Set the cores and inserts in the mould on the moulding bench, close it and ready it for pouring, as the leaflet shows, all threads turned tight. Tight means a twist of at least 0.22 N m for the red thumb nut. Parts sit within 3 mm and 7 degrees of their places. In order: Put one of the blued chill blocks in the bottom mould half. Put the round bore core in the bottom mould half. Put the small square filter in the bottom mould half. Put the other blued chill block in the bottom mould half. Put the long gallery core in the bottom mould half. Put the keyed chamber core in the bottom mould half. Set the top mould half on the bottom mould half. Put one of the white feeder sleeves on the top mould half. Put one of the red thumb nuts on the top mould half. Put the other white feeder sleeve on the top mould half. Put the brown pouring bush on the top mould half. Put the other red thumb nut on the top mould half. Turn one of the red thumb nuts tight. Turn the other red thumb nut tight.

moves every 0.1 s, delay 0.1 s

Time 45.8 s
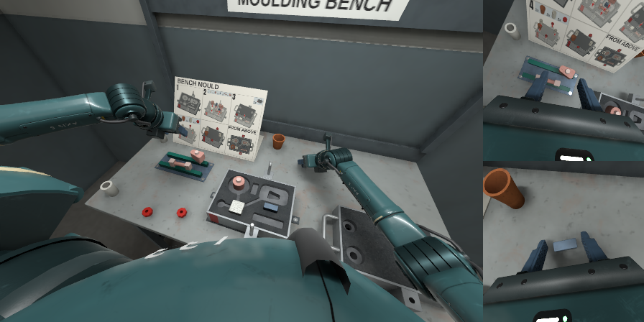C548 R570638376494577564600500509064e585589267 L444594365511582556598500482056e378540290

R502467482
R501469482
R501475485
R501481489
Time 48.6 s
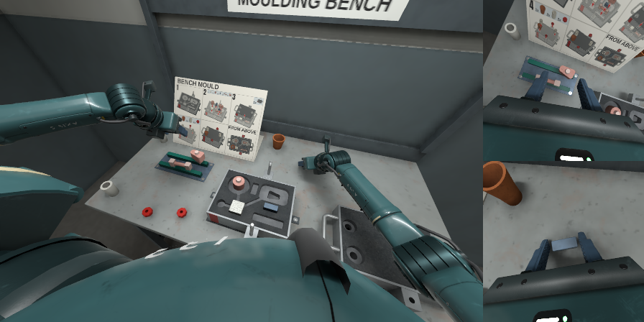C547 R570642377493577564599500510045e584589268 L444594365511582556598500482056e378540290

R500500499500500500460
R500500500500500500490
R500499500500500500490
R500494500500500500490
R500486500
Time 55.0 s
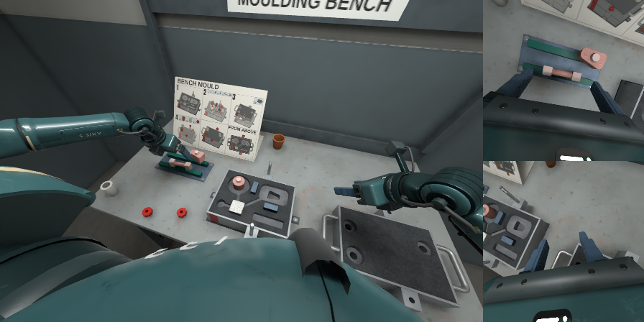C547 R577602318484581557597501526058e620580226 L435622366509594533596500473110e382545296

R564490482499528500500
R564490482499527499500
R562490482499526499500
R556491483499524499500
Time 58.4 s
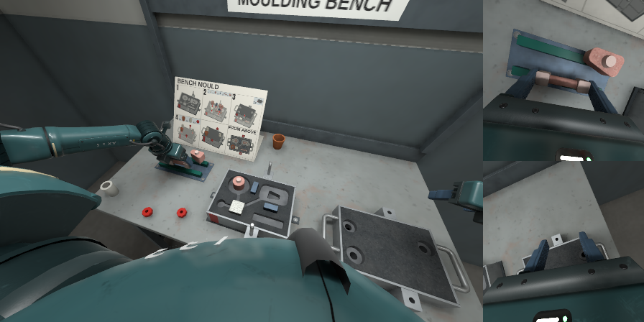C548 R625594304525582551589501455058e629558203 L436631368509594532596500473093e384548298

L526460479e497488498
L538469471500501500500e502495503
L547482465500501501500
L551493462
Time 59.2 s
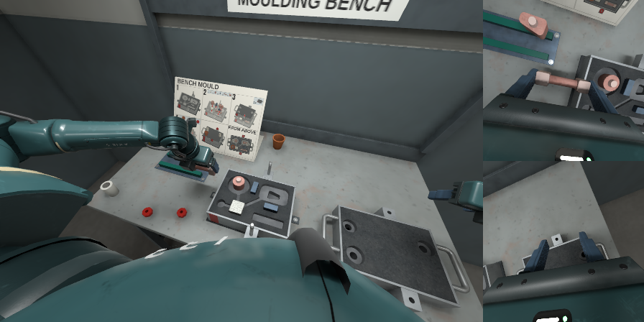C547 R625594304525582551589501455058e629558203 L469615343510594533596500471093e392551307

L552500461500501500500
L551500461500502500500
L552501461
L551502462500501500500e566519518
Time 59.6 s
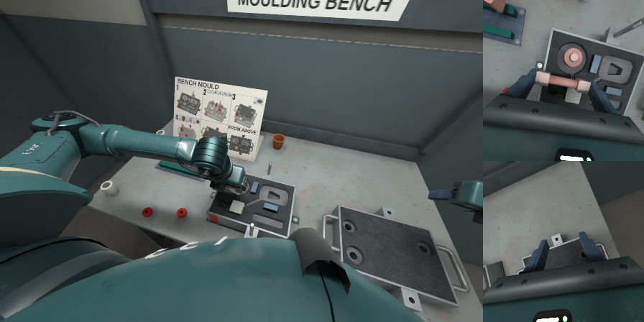C547 R625594304525582551589501455058e629558203 L492615326511594533595500470093e413559320

L549503464500501500500e567516511
L542506469500501500500e557515504
L533513475
L521516485
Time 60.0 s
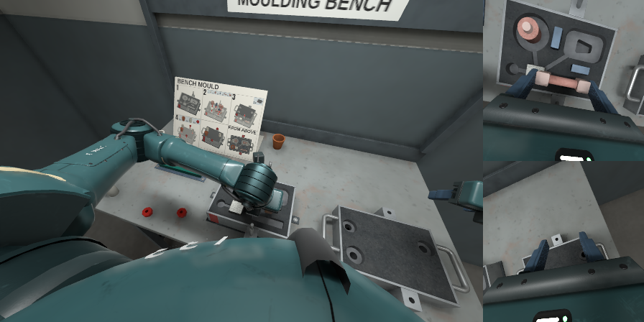C547 R625594304525582551589501455058e629558203 L515617309511594533595500468093e444569325

L510516493
L504511497
L501505499
hold
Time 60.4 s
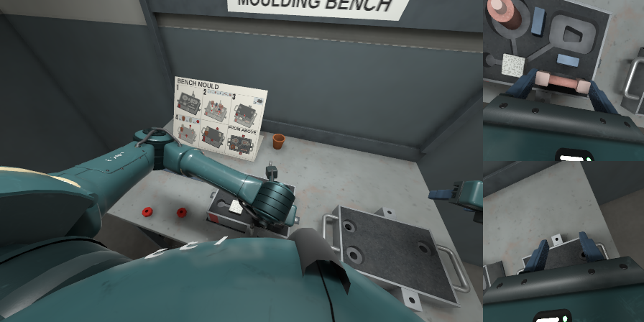C547 R625594304525582551589501455058e629558203 L520623306511594533595500468093e448571324

hold
L500500500
L501502500
L501505499
L501506499
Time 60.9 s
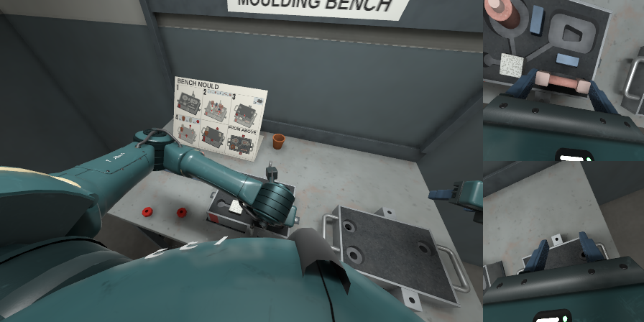C547 R625594304525582551589501455058e629558203 L520623306511594533595500468093e447572324

L501505500
L501505500
L501505500
L500505499499500500500
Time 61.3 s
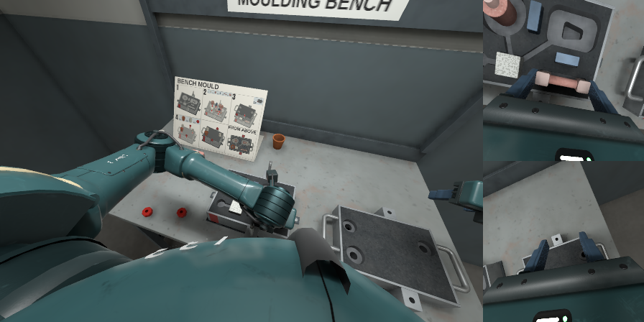C547 R625594304525582551589501455058e629558203 L520626306511594533595500468093e448573323

L500506499
L500506500
L500505500
L500504500
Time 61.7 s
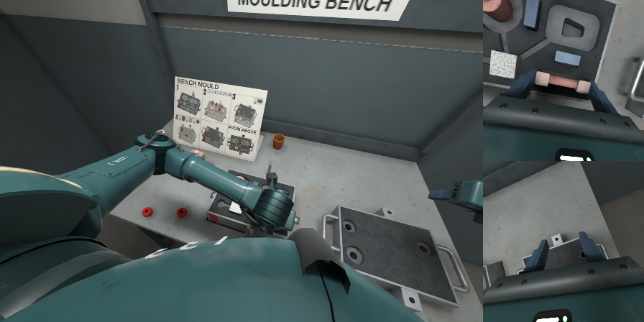C547 R625594304525582551589501455058e629558203 L520629305511594532595499468093e447574323

hold
hold
L500500500500500500500
hold
hold
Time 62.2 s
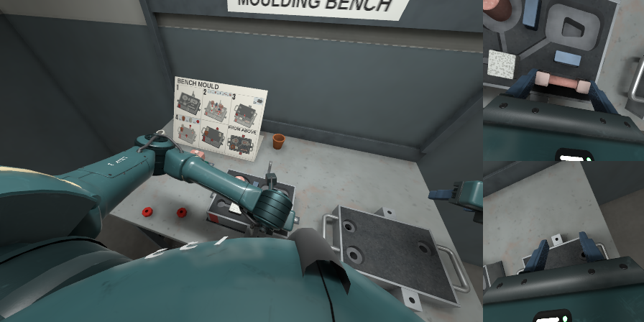C547 R625594304525582551589501455058e629558203 L520629305512594532595499468093e447574323

hold
L500500500500500500515
hold
hold
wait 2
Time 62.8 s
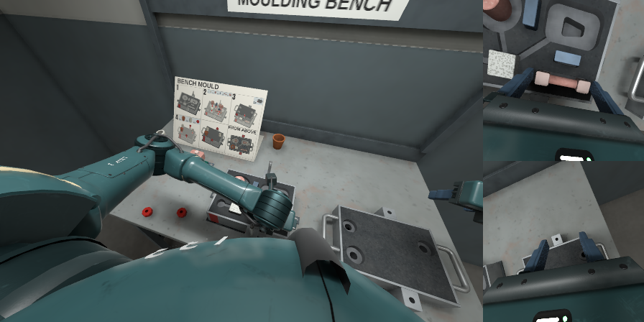C547 R625594304525582551589501455058e629558203 L520629305512594532595499468108e447574323

L500495500500500501500
L499488501
L495479505
L489473510500501500500
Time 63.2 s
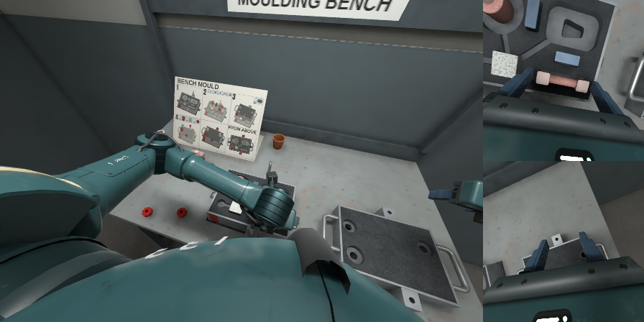C547 R625594304525582551589501455058e629558203 L520626306511594532595500468108e447573323

L479478521
L470487530500502500500
L465493535500503500500
L463496536500503501500
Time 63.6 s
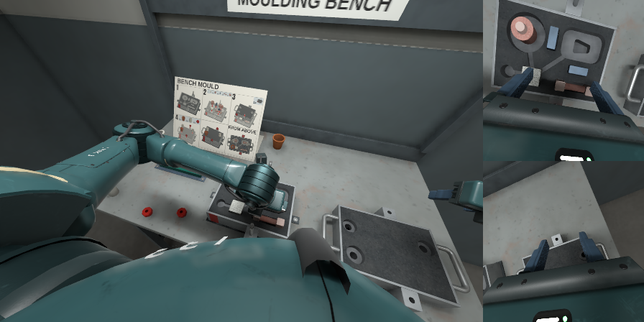C547 R625594304525582551589501455058e629558203 L511617314512594532594500466108e435566325

L463498537500503500500e451480490
L464500536500503500500e454481487
L464500536500503500500e459482485
L464499536500503500500
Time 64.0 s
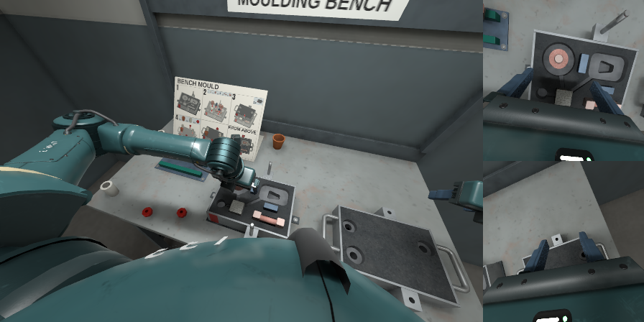C547 R625594304525582551589501455058e629558203 L495617330513594531592500462108e414558321

L464500535500502500500
L464500536500502500500
L464500537500503500500
L464499536500503500500
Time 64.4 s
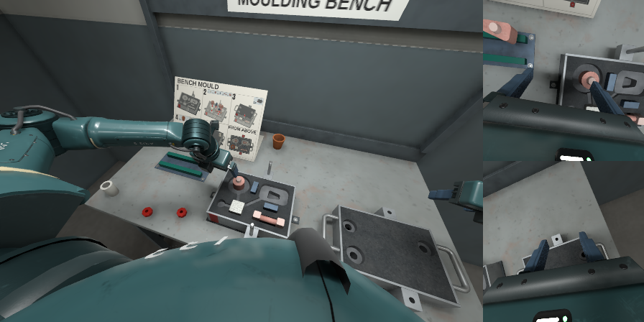C547 R625594304525582551589501455058e629558203 L479617346514594531591500458108e399552313

L464500535500503500500
L464500536501503500500
L467501534501502500500
L471503529500502500500
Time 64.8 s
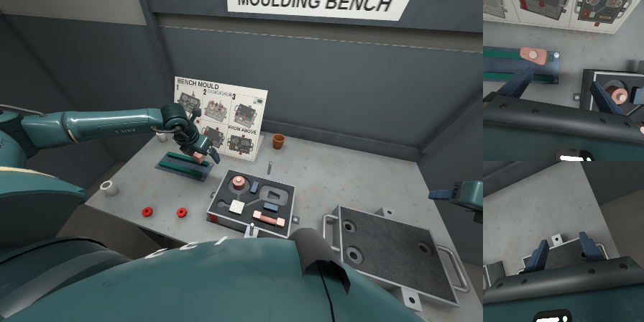C547 R625594304525582551589501455058e629558203 L463617362515594530589501454108e392549307

L476505524
L482505518500501500500e500496501
L490503510e500496501
hold
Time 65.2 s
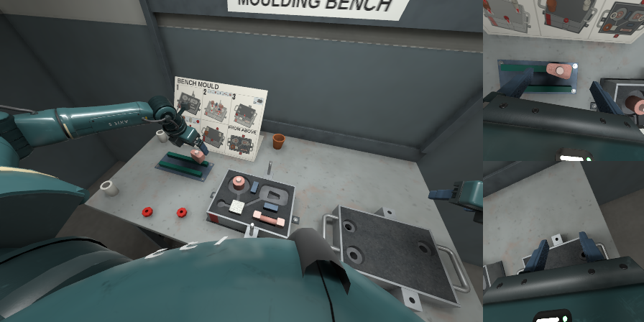C547 R625593304525582551589501455058e629558203 L451619373516594530588501452108e391547306

L500500500
L500500500
L500501500500500500470
L500504501
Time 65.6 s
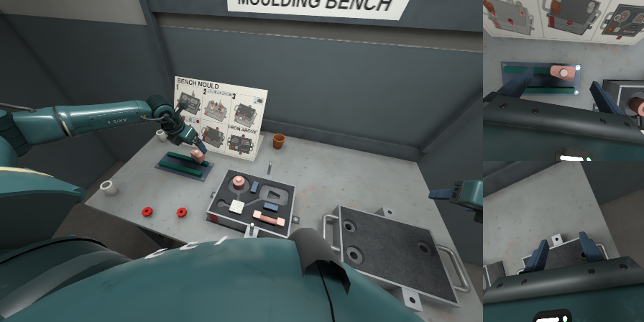C547 R625593304525582551589501455058e629558203 L451619374516594530588501452107e391547306

L501509502
L502514503
L502517504
L501518504501499499500
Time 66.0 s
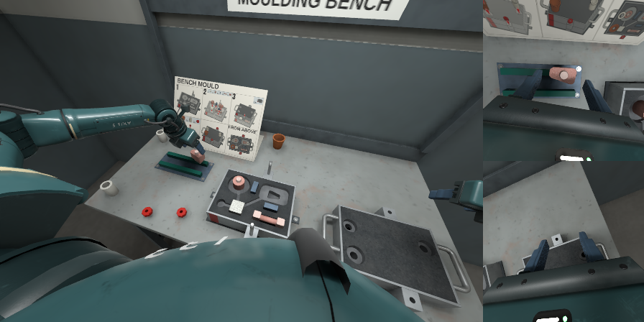C547 R625593304525582551589501455058e629558203 L451624375516594530588501452078e392549308

L502518503
L502516503
L501513503
L501509502
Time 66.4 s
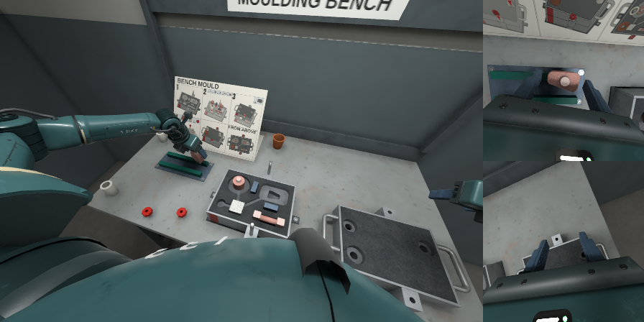C547 R625593304525582551589501455058e629558203 L452631376516594531588500452078e394552309

L501507501
hold
L500501500
hold
